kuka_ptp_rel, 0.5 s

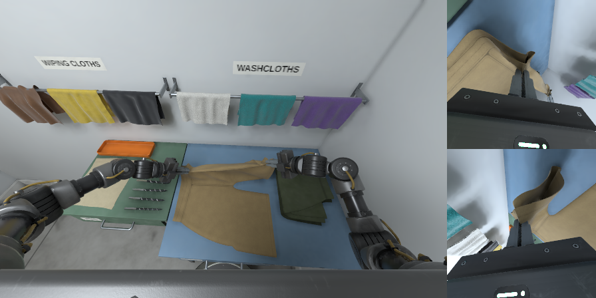R joints 16 26 -6 101 -68 -32 -30, 554 -211 1002, 53 54 -66, -64 -26 -72, 4. L joints 41 43 -69 84 -29 2 -34, 556 186 927, 36 -69 -63, 46 -46 76, 4. Torso joints 929. Base. Head 0 50. Camera 127 0 1620, 64 0 -77, 0 -100 0

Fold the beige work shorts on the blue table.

R: PTP_REL {A1 -8.40, A2 3.22, A3 0.95, A4 9.52, A5 2.24, A6 2.82, A7 -11.12}
R: GRIP(0.0)
L: PTP_REL {A1 -0.88, A2 2.89, A3 -3.24, A4 3.43, A5 3.31, A6 2.61, A7 -15.48}
L: GRIP(3.8)
